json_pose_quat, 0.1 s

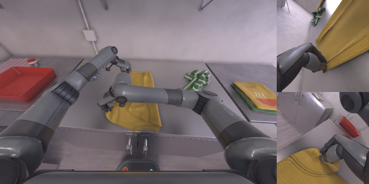R 403 171 18, 0 1 -100, -4 100 1, 0, tips 15 39 124, 24 52 125, 6 52 125, -13 48 121. L 748 96 19, 30 -3 -95, -6 100 -6, 0, tips 15 -37 124, 24 -52 125, 6 -52 127, -13 -48 121. Base. Head 0 49. Camera 127 0 485, 66 0 -75, 0 -100 0
{"right": {"position": [0.403, 0.171, 0.018], "rotation": [0.001, 0.022, -1.000, -0.006], "gripper": 0.000, "thumb": [0.015, 0.039, 0.124], "index": [0.024, 0.052, 0.125], "middle": [0.006, 0.052, 0.125], "ring": [-0.013, 0.048, 0.121]}, "left": {"position": [0.748, 0.096, 0.019], "rotation": [0.153, -0.036, 0.987, -0.023], "gripper": 0.000, "thumb": [0.015, -0.037, 0.124], "index": [0.024, -0.052, 0.125], "middle": [0.006, -0.052, 0.127], "ring": [-0.013, -0.048, 0.121]}, "base": [0.000, 0.000, 0.000], "head": [0.000, 0.849]}

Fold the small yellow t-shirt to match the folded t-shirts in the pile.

{"right": {"position": [0.404, 0.170, 0.017], "rotation": [0.003, 0.021, -1.000, -0.008], "thumb": [0.022, 0.077, 0.105], "index": [0.022, 0.032, 0.115], "middle": [0.006, 0.039, 0.118]}, "left": {"position": [0.749, 0.097, 0.016], "rotation": [0.152, -0.035, 0.987, -0.022], "thumb": [0.022, -0.076, 0.105], "index": [0.022, -0.031, 0.115], "middle": [0.006, -0.037, 0.119]}, "head": [-0.002, 0.849]}
